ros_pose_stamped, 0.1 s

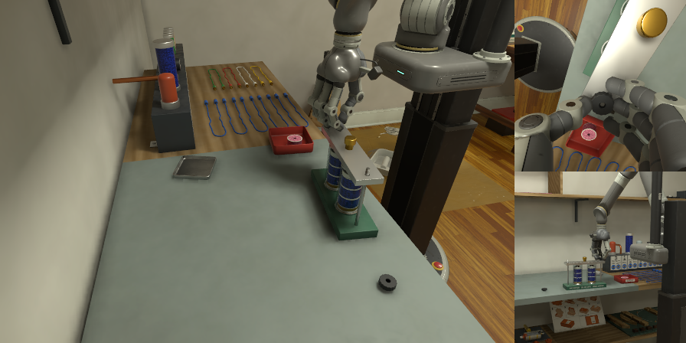R 409 206 191, 0 0 -100, 96 29 0, 25, tips 0 -22 175, 30 15 176, 0 26 178, -30 16 176. Base. Camera 781 907 548, -19 -81 -56, -97 23 -1
pose: {position: {x: 0.4093, y: 0.2064, z: 0.1911}, orientation: {x: 0.594, y: 0.804, z: 0.000, w: 0.001}}
gripper: {position: 0.0253}
thumb: {thumb_x: 0.0000, thumb_y: -0.0222, thumb_z: 0.1747}
index: {index_x: 0.0303, index_y: 0.0152, index_z: 0.1759}
middle: {middle_x: 0.0000, middle_y: 0.0264, middle_z: 0.1781}
ring: {ring_x: -0.0303, ring_y: 0.0160, ring_z: 0.1756}
base: {forward: 0.0000, left: 0.0000, turn_left: 0.000}

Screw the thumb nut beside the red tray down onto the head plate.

pose: {position: {x: 0.4112, y: 0.2078, z: 0.1900}, orientation: {x: 0.757, y: 0.653, z: 0.000, w: 0.001}}
gripper: {position: 0.0102}
thumb: {thumb_x: 0.0000, thumb_y: -0.0110, thumb_z: 0.1710}
index: {index_x: 0.0303, index_y: 0.0144, index_z: 0.1759}
middle: {middle_x: 0.0000, middle_y: 0.0134, middle_z: 0.1751}
ring: {ring_x: -0.0303, ring_y: 0.0143, ring_z: 0.1756}
